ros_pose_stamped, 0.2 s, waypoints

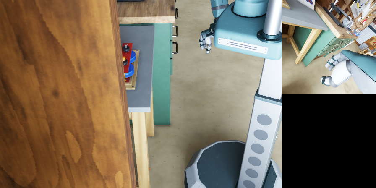R 292 -198 868, 0 0 -100, 73 -69 0, 32, tips 15 24 124, 24 70 126, 6 70 125. Base. Camera -207 1300 1847, 40 -66 -63, -87 -48 -6
pose: {position: {x: 0.2920, y: -0.1975, z: 0.8679}, orientation: {x: -0.918, y: -0.396, z: 0.000, w: 0.002}}
gripper: {position: 0.0319}
thumb: {thumb_x: 0.0151, thumb_y: 0.0235, thumb_z: 0.1243}
index: {index_x: 0.0235, index_y: 0.0704, index_z: 0.1257}
middle: {middle_x: 0.0064, middle_y: 0.0705, middle_z: 0.1254}
base: {forward: 0.0000, left: 0.0000, turn_left: 0.000}

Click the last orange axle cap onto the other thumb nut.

pose: {position: {x: 0.2921, y: -0.1976, z: 0.8469}, orientation: {x: -0.918, y: -0.396, z: 0.000, w: 0.002}}
gripper: {position: 0.0324}
thumb: {thumb_x: 0.0152, thumb_y: 0.0236, thumb_z: 0.1244}
middle: {middle_x: 0.0058, middle_y: 0.0710, middle_z: 0.1251}
base: {forward: -0.0001, left: 0.0000, turn_left: 0.000}
